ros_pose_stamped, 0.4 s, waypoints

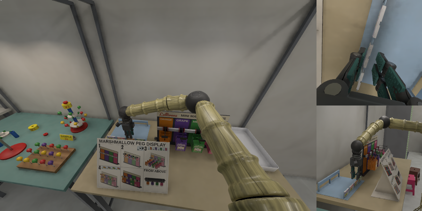R 731 231 85, 0 0 -100, 99 -11 0, 26. Base. Camera 139 0 759, 84 0 -55, 0 -100 0
pose: {position: {x: 0.7308, y: 0.2307, z: 0.0845}, orientation: {x: 0.745, y: 0.667, z: -0.001, w: 0.001}}
gripper: {position: 0.0260}
base: {forward: 0.0000, left: 0.0000, turn_left: 0.000}

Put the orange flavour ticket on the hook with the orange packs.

pose: {position: {x: 0.7280, y: 0.2304, z: 0.0660}, orientation: {x: 0.748, y: 0.664, z: -0.001, w: 0.001}}
gripper: {position: 0.0200}
